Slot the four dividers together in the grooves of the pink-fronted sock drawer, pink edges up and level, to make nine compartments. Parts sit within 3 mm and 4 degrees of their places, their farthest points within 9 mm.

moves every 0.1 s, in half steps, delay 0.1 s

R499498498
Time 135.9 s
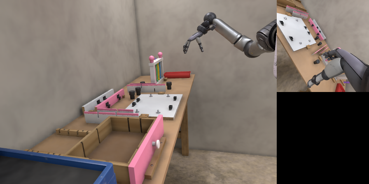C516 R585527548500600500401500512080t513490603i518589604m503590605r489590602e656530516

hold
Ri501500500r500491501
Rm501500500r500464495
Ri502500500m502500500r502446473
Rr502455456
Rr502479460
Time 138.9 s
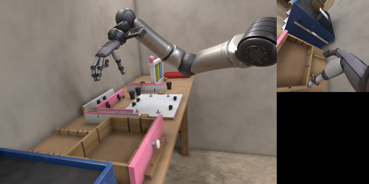C516 R475527408500600500422500437080t513489603i520589604m505590605r491534556e548530437

B504503511
hold
hold
hold
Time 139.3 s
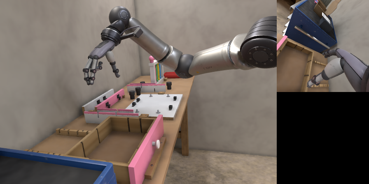C516 R473528399500600500425500434080t513489603i520589604m505590605r491534556e544530431

hold
hold
hold
hold
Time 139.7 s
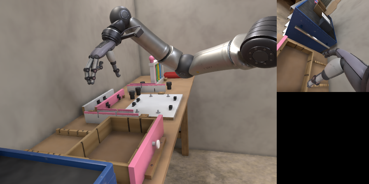C516 R473527399500600500425500434080t513489603i520589604m505590605r491534556e544530431

R501502502500506500500t500505501i500492501m500494500
R500504508500514500500t500512501i500485501m500488500
R497512518498530499500m500488500
R495518528496544499500t500513500i500489500m500488500
R494524538494556500500t500512500i500489500m500488500
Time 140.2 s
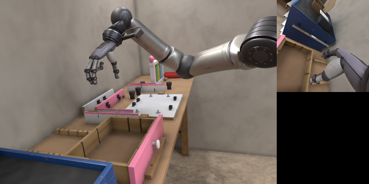C516 R473528401500600499420500440066t513499605i520576605m505580605r491534556e545531431

R493526544496566501500t500513500i500488500m500488500
R492528545496570501500t500513500i500488500m500488500
R492530545496572501500t500511500i500489500m500488500e524524502
R492530545495572503500t500510500i500494500m500490500e521524499
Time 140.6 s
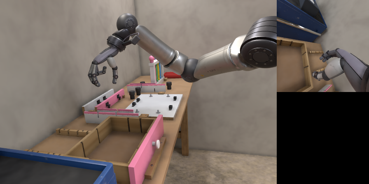C516 R471533408499600496403498475038t513513605i520563606m505566605r491534556e550535433

R492530545495572503500t500503500i500496500m500495500
R494530546495572503500t500503500i500498500m500497500
R494530546495572503500t500502499i500497499m500498499
R494530546497572505500t501511497i499493498m500494498r500500498
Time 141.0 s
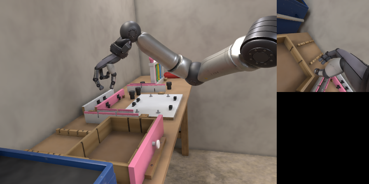C516 R470539417496600494402497519023t513521605i520556606m505557605r491534556e554538433

R492530545497572505500t500503499i500498499m500498499r500500499e501508498
R492530545497572505500t501509498i500496499m500496499r500500498e496500499
R492530545498572506500t499496501i501504501m500502501r500500501e497486505
R492528545498572506500t500501500i500500501m500499500e498460516
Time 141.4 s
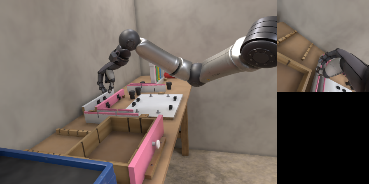C516 R468545425490599494420496560012t513527603i520552604m505553604r491534554e555539433

R494528544500572506500t499495502i500504501m500503501e493444519
R493528544500572506500e486438515
R493530544500572506500e474444505
R493532544500572506500e468452498
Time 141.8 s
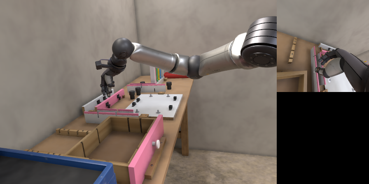C516 R467550434485599499454494589017t513525604i520554605m505554605r491534555e554531436

R493534544502572507500
R493536544502572507500
R491538543502572507500
R492542539503566505500
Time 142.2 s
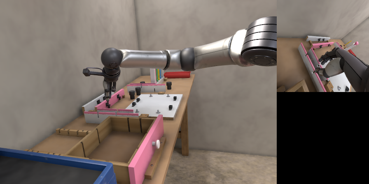C516 R465556443483598507497493600019t512524605i520555605m505555605r491534555e547524434

R493544533503558503500
R496540524503538503500
R499532512503522503500
R501524504
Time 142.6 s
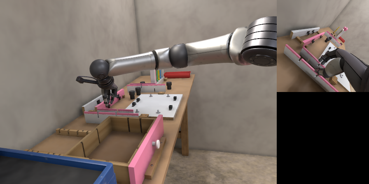C516 R464564449485598514533491594019t512524605i520555605m505555605r491534555e538519429

R502516501
hold
hold
R502500499
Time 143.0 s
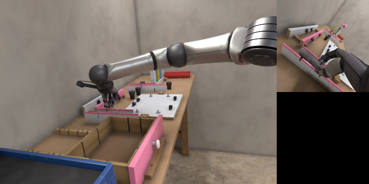C516 R464568450484598516536491593019t512524605i520555605m505555605r491534555e537519429

hold
hold
R501498498
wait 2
R501504498
R501510498502500501500
R501522498
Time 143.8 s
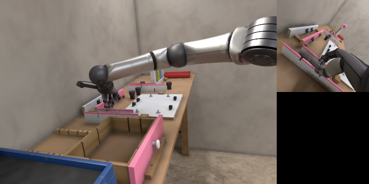C516 R463569450484598516536491593019t512524605i520555605m505555605r491534555e537519428

R501532496504500499500
R501540496
R501540498
R502532499
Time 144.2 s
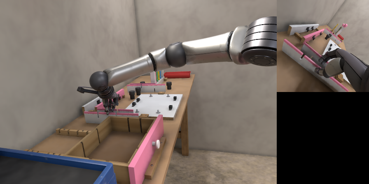C516 R463574450485597518536489593019t512524605i520555605m505555605r491534555e536518427

R502520499
hold
R502502499
hold
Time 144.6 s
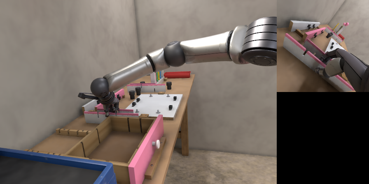C516 R463579450485597518536489593019t512524605i520555605m505555605r491534555e534517426

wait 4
R503496497
hold
hold
hold
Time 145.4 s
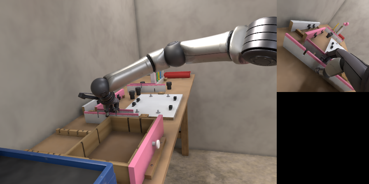C516 R464579450485597518536489593019t512524605i520555605m505555605r491534555e534517426

Rt500505500i500496500m500496500
Rt500506500
Rt500506500i500495500m500495500
Rt500506500i500495500m500495500
Rt500505500i500495500m500495500
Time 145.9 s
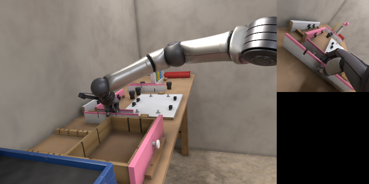C516 R464579450485597518536489593009t513529605i520551605m505551605r491534555e535517426

Rt500505500i500495500m500495500
Rt500505500i500495500m500495500
Rt500503499i500499500m500499500
Rt501507497i499498498m500498498r500500499
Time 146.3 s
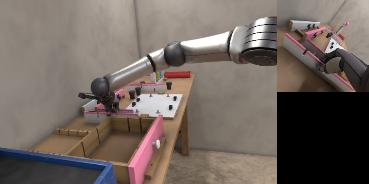C516 R464579450485597518536489593002t512532606i520547606m505547606r491534555e535517426

Rt501509496i499498498r500500497
R501496498t501510497i499496499m500495498
R501486498t501508498
R501472498i499495499r500500498
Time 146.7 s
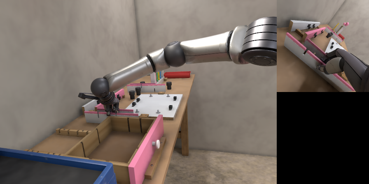C516 R464579450485597518536489593001t513533605i520547606m506547605r491534553e534517426

R502446499
R502420499
R502404499m499496498r500501498
R502404499
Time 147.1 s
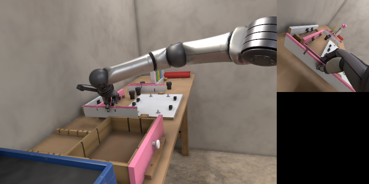C516 R464569450485597517536489593001t513533605i520547606m506546606r491534551e536518428

R502422499
R501446498
R501472498
R501488498
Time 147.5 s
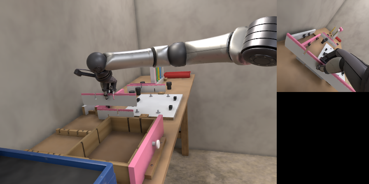C516 R464556450485597517536489593001t513533605i520547606m505546605r491535550e538518429

hold
hold
R505498491500494500500
R507498483500486500500
R513498466500474500500
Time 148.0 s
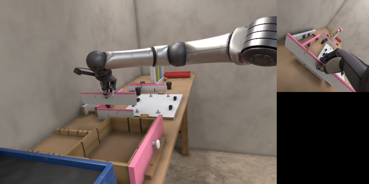C516 R464555449485597517535489593001t513533605i520547606m505546605r491535550e538518429

R522498450499462502500e539522525
R528498433499450502500e553514533
R533498422500440500500e561508535
R535496416498436499500
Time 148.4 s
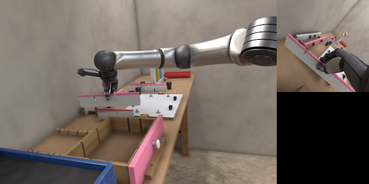C516 R466555441481597514515489598001t513533605i520547606m505546605r491535550e544522433

R533496414498434499500
R534496412498434499500
R534498412498432499500
R534498412498432499500
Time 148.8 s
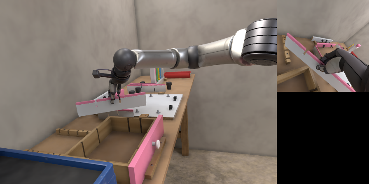C516 R472555426477597504475490596001t513533605i520547606m505546605r491535550e555524438

R531498413498432499500
R531498413498434499500
R531498413498434499500t500509497r500501499
R531500413498434499500
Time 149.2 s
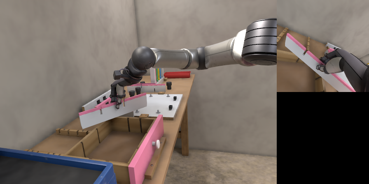C516 R478555410478597494438490578001t513533605i520547606m505546605r491535550e563526440

R531500415498434499500
R527504420498440499500
R524508432498448499500
R516516455499466498500
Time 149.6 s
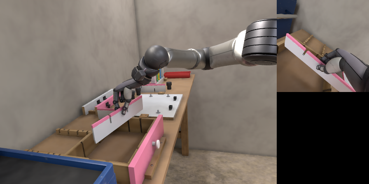C516 R483555395482597485412491547001t512533605i520547606m505546605r491536549e568526441

R509520475498482499500
R503518488500492500500
R502514494
R501508498
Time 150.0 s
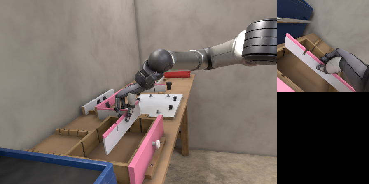C516 R486559389485597482406492532001t512533605i520547606m505546605r491536549e569527442

hold
hold
R501500498
hold
hold
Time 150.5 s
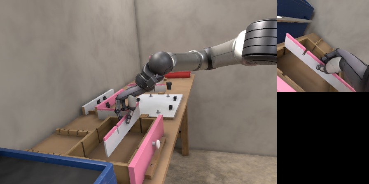C516 R486560389485597482406492532001t512533605i520547606m505546605r491536549e570527442

hold
R501500498
R501502498499502498500
R501506498499504498500
R501510498
R501512498
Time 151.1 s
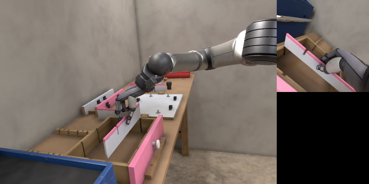C516 R486561389486597481406493533001t512533605i520547606m505546605r491536549e569527442

R501512498
R501512498
R501512498
R501512498
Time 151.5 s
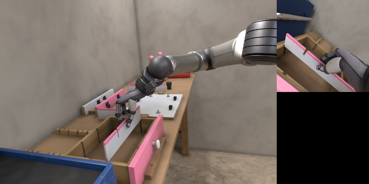C516 R486563389486597481406493534001t512533605i520547606m505546605r491536549e569527442

R501512498
R501512498
R501512498
R501512498
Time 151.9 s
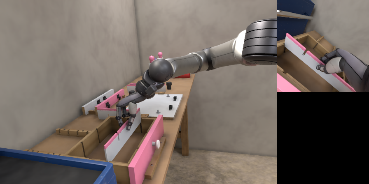C516 R486566389486597482406493534001t512533605i520547606m505546605r491536549e569527442

R501512498
R501512498
R501512498
R501512498
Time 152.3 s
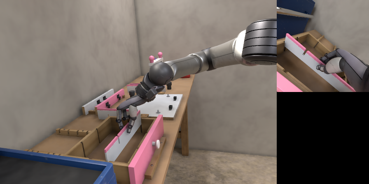C516 R486568389486597482406493534001t512533605i520547606m505546605r491536549e569527442

R501512498
R501512498
R501510498
R501512498
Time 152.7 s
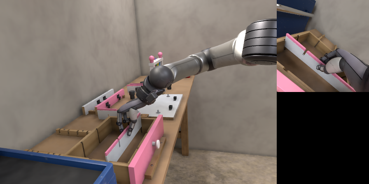C516 R486571389486597482406493534001t512533605i520547606m505546605r491536549e569527442

R501512498
R501512498
R501512498
R501512498
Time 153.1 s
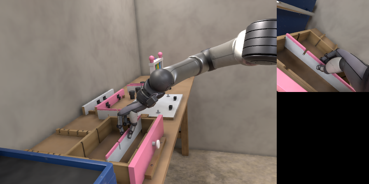C516 R486573389486597481406493534001t512533605i520547606m505546605r491536549e569527441

R501512498
R501510498
R501512498
R501512498
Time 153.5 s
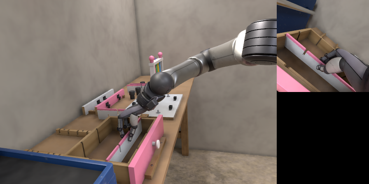C516 R486575389486597482406493534001t512533605i520547606m505546605r491536549e569528441

R501512498
R501508498
hold
R501502498
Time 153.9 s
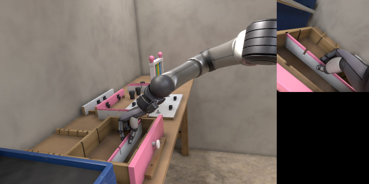C516 R486577389486597481406493534001t512533605i520547606m505546605r491536549e569528441

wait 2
Rt500506498i500497499m500497499
Rt500502500i500499500m500499500
Rt500499500i500501500m500501500
Rt500498500i499502500m500502500
Rt500497500i500504500m500504500
Rt500496500i500505500m500505500
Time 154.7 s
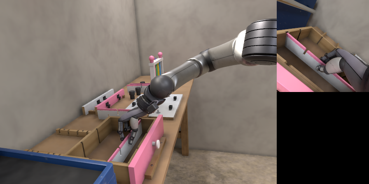C516 R486578389486597481406493534004t512531605i519548606m505548606r491536549e569528441

Rt500492500i500507500m500507500r500499503
Rt500494499r500499504
Rr500499504
Rr500499504
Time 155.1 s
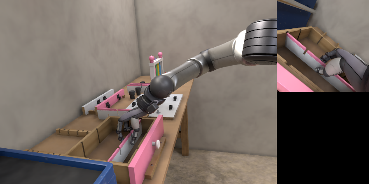C516 R486578389486597482406493534018t512524605i519555606m505555606r491535552e569528441

hold
hold
R501496498r500500501
R501486498
R501472498
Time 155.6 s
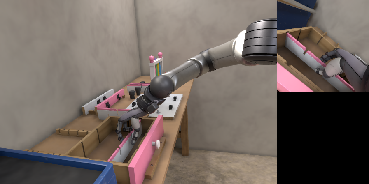C516 R485578389486597481406493534019t512524604i519556606m505555606r491534555e569528441

R499446504500504500500
R496424515500512500500
R488422546500532500500
R481438580501552498500
